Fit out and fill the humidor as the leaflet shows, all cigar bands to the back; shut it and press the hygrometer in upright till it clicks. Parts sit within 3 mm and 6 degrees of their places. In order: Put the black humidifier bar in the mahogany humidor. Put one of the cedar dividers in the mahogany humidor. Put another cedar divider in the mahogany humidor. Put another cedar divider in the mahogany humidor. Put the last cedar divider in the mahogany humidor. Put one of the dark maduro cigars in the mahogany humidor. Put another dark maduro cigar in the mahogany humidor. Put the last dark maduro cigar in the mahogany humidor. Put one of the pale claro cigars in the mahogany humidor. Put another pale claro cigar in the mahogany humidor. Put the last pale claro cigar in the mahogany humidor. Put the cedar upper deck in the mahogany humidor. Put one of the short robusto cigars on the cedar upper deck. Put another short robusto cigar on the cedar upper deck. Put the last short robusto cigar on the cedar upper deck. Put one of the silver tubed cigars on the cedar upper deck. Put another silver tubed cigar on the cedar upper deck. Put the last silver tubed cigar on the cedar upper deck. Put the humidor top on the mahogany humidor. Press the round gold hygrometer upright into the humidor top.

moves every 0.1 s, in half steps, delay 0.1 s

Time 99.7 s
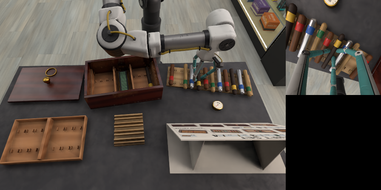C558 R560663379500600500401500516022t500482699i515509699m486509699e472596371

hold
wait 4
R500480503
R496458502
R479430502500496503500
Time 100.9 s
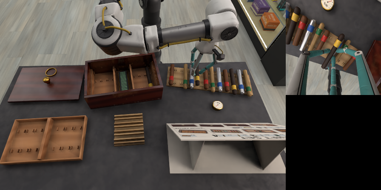C558 R554651379498600500401498513022t500481699i515509699m485509699e468590368

R371452493502486511500
R368454493502486511500e388438500
R370454495501486513500e387434504
R370454495501486513500e386436513
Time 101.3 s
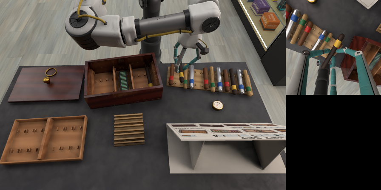C558 R533642377492600500400492504022t500481699i515509699m485509699e451580366

R370456495501486513500
R371456493501486513500
R371458493499486512500i497498499m503498499
R370466495501484513500
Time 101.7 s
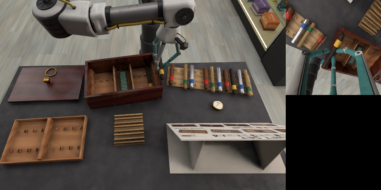C558 R507634375485599499401485494022t500481699i515509699m485509699e428569371

R379480496499484512500
R413506498500488510500
R454526500500492507500
R487528501
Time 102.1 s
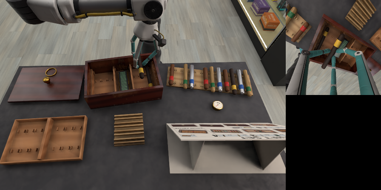C558 R488632374480598497403480486022t500482699i514509699m486509699e414564378

R500516500
hold
hold
hold
